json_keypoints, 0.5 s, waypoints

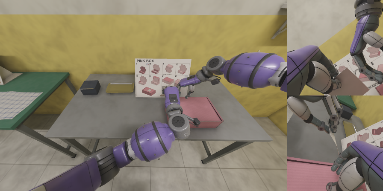R 546 -236 170, -9 -4 -100, 41 91 -7, 26, tips 15 27 125, 21 68 125, 4 68 125, -13 68 122. L 518 -136 217, 76 2 -64, -64 -1 -77, 0, tips 15 -41 124, 21 -53 125, 4 -51 125, -13 -51 120. Base. Head 0 45. Camera 138 1 581, 71 0 -71, 0 -100 0
{"right": {"points": [557.5, -231.4, 289.4, 536.9, -256.7, 171.6, 555.8, -214.7, 168.3], "thumb": [15.0, 26.5, 124.7], "index": [20.7, 67.8, 125.3], "middle": [4.1, 67.8, 125.5], "ring": [-12.6, 68.3, 121.9]}, "left": {"points": [426.2, -138.2, 294.1, 511.6, -136.3, 209.2, 524.4, -136.1, 224.5], "thumb": [15.3, -41.2, 123.8], "index": [20.9, -52.9, 124.9], "middle": [4.3, -51.4, 124.7], "ring": [-12.7, -50.7, 120.4]}, "base": [0.0, 0.0, 0.000], "head": [-0.002, 0.785]}

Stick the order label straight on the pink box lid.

{"right": {"points": [557.3, -232.3, 289.2, 536.9, -257.2, 171.4, 555.7, -215.5, 168.2], "thumb": [15.0, 26.1, 124.2], "index": [20.7, 67.7, 125.6], "middle": [3.6, 67.0, 125.4], "ring": [-12.6, 68.1, 121.9]}, "left": {"points": [426.2, -138.9, 294.0, 511.6, -137.0, 209.1, 524.4, -136.7, 224.4], "thumb": [16.3, -51.3, 120.4], "index": [20.5, -46.0, 122.1], "middle": [4.1, -46.6, 122.2], "ring": [-12.2, -49.9, 120.3]}, "base": [-1.0, -76.2, 0.000], "head": [-0.003, 0.785]}
